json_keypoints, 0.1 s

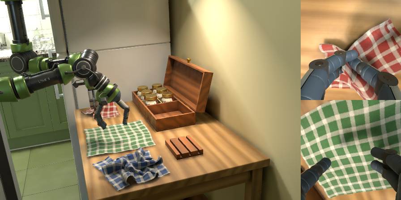R 434 -179 78, 8 -1 -100, -99 14 -8, 63, tips 0 -41 145, 12 39 147, -12 39 147. L 355 121 51, 1 -8 -100, -7 99 -8, 0, tips 0 3 145, 12 2 145, -12 -8 148. Base. Camera 423 -1239 522, 14 93 -33, 98 -17 -7
{"right": {"points": [424.3, -177.2, 197.6, 474.9, -184.4, 81.4, 393.3, -172.6, 74.6], "thumb": [0.0, -40.7, 145.5], "index": [11.5, 39.1, 146.8], "middle": [-11.5, 39.1, 146.6]}, "left": {"points": [354.2, 130.0, 170.6, 354.3, 130.6, 50.2, 355.7, 110.7, 51.8], "thumb": [0.0, 3.3, 145.1], "index": [11.5, 1.8, 145.2], "middle": [-11.5, -7.6, 148.2]}, "base": [0.0, 0.0, 0.000]}

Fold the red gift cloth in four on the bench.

{"right": {"points": [424.1, -177.2, 197.6, 475.0, -184.5, 81.4, 392.9, -172.6, 74.5], "thumb": [0.0, -40.5, 145.5]}, "left": {"points": [355.6, 131.5, 170.2, 356.0, 133.5, 49.8, 355.5, 113.6, 51.1], "thumb": [0.0, -25.7, 124.9], "index": [11.5, 21.6, 133.1], "middle": [-11.5, 20.6, 132.3]}}
